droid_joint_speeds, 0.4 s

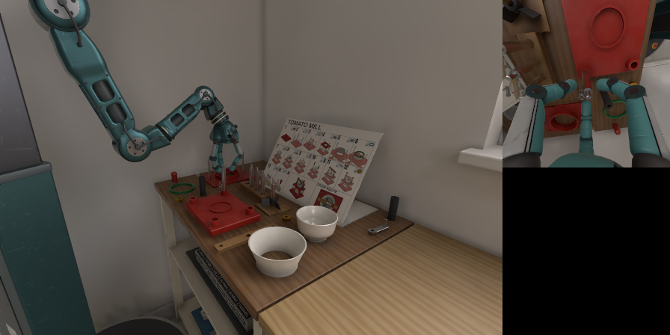R joints 23 12 112 -26 -95 -144, 415 -191 131, -3 4 -100, -37 93 5, 37, tips 0 -26 152, 24 14 153, -23 14 152. Torso joints 722. Base. Camera -310 -681 420, 84 44 -32, 46 -89 -1

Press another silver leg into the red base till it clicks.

[0.01, 0.31, -0.12, -0.03, -0.14, -0.08, 0.75, 0.000, -0.002, 0.000, -0.005, -0.002, 0.000, 0.003, -0.001, 0.000, 0.000, 0.000, 0.000, 0.000]
